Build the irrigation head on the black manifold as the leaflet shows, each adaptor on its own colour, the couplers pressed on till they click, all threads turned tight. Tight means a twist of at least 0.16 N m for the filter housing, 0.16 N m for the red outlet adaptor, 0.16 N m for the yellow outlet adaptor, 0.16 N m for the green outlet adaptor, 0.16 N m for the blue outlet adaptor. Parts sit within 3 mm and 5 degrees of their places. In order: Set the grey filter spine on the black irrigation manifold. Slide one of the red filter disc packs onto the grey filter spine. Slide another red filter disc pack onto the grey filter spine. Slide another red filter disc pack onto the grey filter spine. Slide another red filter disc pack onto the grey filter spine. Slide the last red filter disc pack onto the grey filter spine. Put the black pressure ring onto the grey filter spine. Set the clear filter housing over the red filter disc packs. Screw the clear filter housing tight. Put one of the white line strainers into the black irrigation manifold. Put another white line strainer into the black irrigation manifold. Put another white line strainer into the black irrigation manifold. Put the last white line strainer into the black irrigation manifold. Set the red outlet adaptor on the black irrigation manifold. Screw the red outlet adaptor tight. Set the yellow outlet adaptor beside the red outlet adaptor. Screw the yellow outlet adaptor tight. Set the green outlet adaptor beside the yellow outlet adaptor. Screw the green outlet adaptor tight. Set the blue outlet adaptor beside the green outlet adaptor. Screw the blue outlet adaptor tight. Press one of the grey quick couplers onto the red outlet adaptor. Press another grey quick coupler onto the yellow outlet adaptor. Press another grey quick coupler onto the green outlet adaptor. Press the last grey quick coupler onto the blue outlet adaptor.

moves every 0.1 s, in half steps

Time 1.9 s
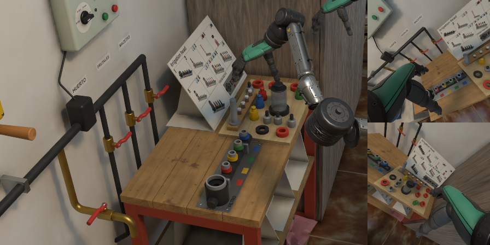C532 R603724725500600500407500537096t515488623i521606624m504606625r487607622l472604602e704704735 L531714645500600501593500463096t515512623i521394624m504394625r487393622l472396602e566705560

hold
B502503505
B506511518
L497500497 B511522535
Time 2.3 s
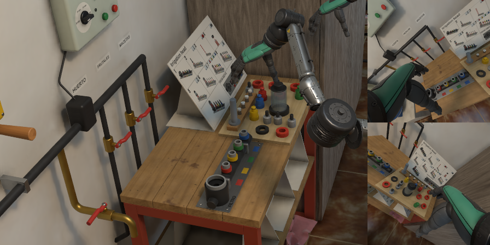C532 R598724722500600499406500534096t515488623i521606624m504606625r487607622l472604602e700704735 L529714639499600500594501466096t515512623i521394624m504394625r487393622l472396602e566705556

B516532551
B519540562
B520544569
B520544569
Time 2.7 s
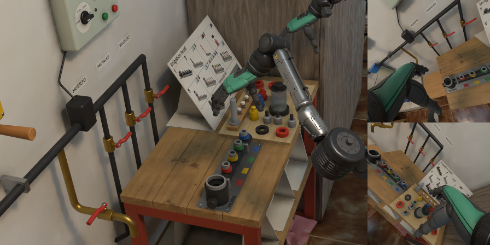C532 R565724692500600500401501516096t515488623i521606624m504606625r487607622l472604602e668704725 L512715598500600500599500484096t515512623i521394624m504394625r487393622l472396602e565705527

B519541564
B516534554
B512525540
B507513523
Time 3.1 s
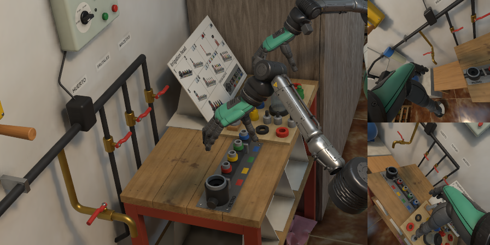C532 R545724665501600500400501503096t515488623i521606624m504606625r487607622l472604602e639703712 L506715565500600501600500498096t515512623i521394624m504394625r487393622l472396602e568705500

hold
hold
hold
hold
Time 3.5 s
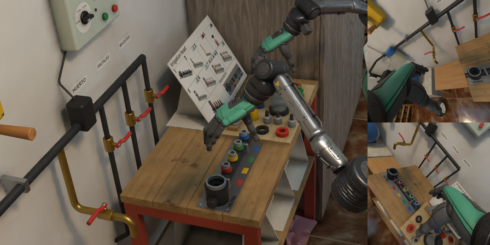C532 R545724666500600499400500502096t515488623i521606624m504606625r487607622l472604602e637703710 L507714565499600500600501498096t515512623i521394624m504394625r487393622l472396602e569705498

hold
R501498498
hold
hold
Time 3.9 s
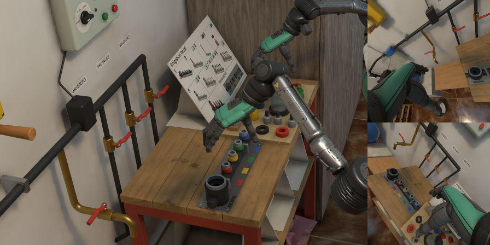C532 R545724665500600500400500502096t515488623i521606624m504606625r487607622l472604602e637704710 L506714565500600500600500498096t515512623i521394624m504394625r487393622l472396602e569705498

hold
hold
R501498498 L501498498
R502488501e502492501 L502488501e496504505
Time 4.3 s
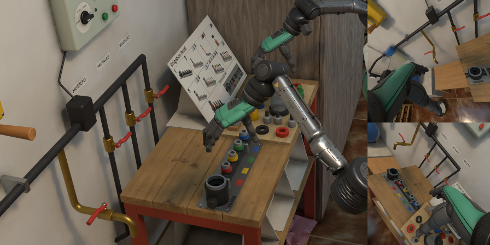C532 R545724665500600500400500502096t515488623i521606624m504606625r487607622l472604602e637704710 L506714565500600500600500498096t515512623i521394624m504394625r487393622l472396602e569705498

R504474501e506474500 L504472501499500502500e494500511
R504458499499500502500e511454500 L506456500e497488514
R504448499e514438496 L506446500e500476517
R504444499e513432494 L504444499e502472520
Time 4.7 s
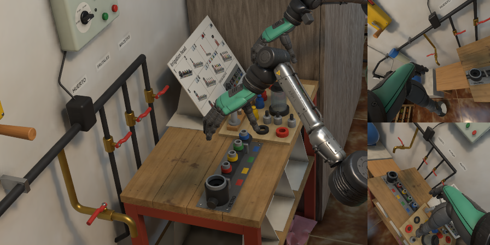C532 R546714665499600499400499502096t515488623i521606624m504606625r487607622l472604602e639695710 L507704565498600500600502498096t515512623i521394624m504394625r487393622l472396602e568702501

R502448501e511434493 L500450500500500500500e504472518
R498454499e510438495 L498456499e506470513
R498458499e510440495 L499460502e507468511
R500462500e510444497 L500462500e507468509
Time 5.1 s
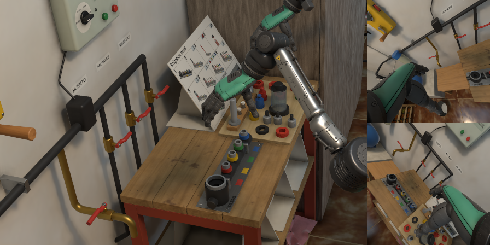C532 R546705665500600499400500502096t515488623i521606624m504606625r487607622l472604602e641681709 L507695565499600500600501498096t515512623i521394624m504394625r487393622l472396602e569696504

R500458500e510442495 L500458500e509468512
R500458500e508442494 L500458500e506468513
R500460500e508446496 L500462500e506470513
R500462500e508446496 L498464499e507470511
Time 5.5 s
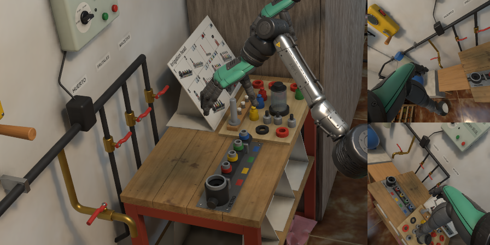C532 R546696665500600499400500502096t515488623i521606624m504606625r487607622l472604602e643670708 L507686565499600500600501498096t515512623i521394624m504394625r487393622l472396602e571689507

R498460499e506444496 L497460501e506468513
R498458499e504442495 L498460499e505470517
R497464501e503444497 L498466499e505476517
R498476499500500500500e503454499 L497480501501500498500e504486514
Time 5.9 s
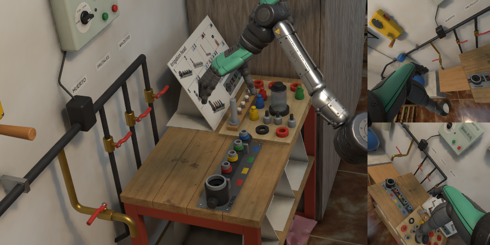C532 R546689665500600500400500502096t515488623i521606624m504606625r487607622l472604602e644658707 L507678565499600500600501498096t515512623i521394624m504394625r487393622l472396602e572683510

R498492499e500476500 Le498500512
Re498496499
L498502499
R498496499500500500500
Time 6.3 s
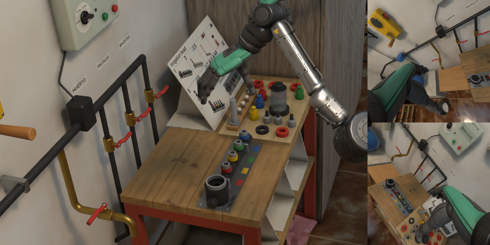C532 R545689665500600499400500502096t515488623i521606624m504606625r487607622l472604602e644655707 L506679565500600501600500498096t515512623i521394624m504394625r487393622l472396602e572683511

hold
hold
Rr500499500
R502498501i501500500m501500500r500482501l500495503
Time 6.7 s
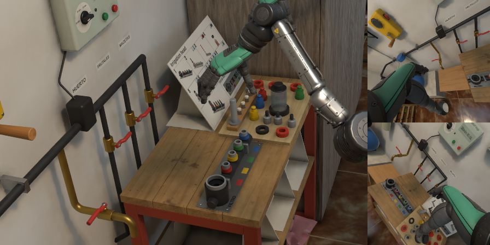C532 R545688665500600500400500502096t515488623i521606624m504606625r487606622l472604602e644655706 L506679565500600501600500498096t515512623i521394624m504394625r487393622l472396602e572683511

Ri502500500r501452490l503467506
Ri502500500m502500500r502438461l507440489
Rr502456449l507442460
Rr501482461l502470455
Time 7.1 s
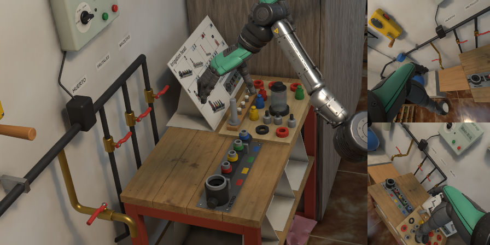C532 R545688665500600500400500502096t515488623i523606624m506606625r489541579l478538580e644655706 L506679565500600501600500498096t515512623i521394624m504394625r487393622l472396602e572683511

Rr501498480l500494469
Rl501502489
Rr500500495l501500496
R499500496498500499500r500500498
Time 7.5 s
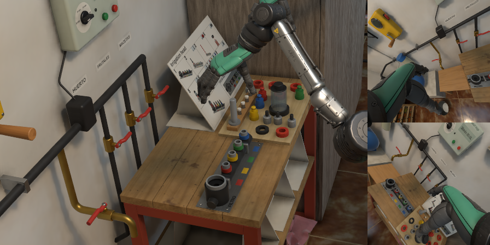C532 R545688665500600499400500502096t515488623i523606624m506606625r490540567l479539560e644655706 L506679565500600501600500498096t515512623i521394624m504394625r487393622l472396602e572683511

R498502487489502500500l500500499
R495504471476502502500
R492504455461504501500e495518509
R491502442447508501500e495520509
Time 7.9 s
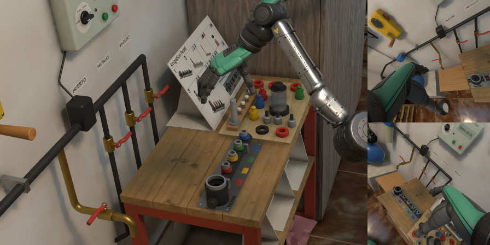C532 R544689657499598480400500504096t515488623i523606624m506606625r490540566l479539560e643657708 L506678565500600501600500498096t515512623i521394624m504394625r487393622l472396602e572683511

R489494428433512498500e494528513
R488482420417514494500e490540516
R485466416403518492500e490544516
R480448423391524485500e492552518
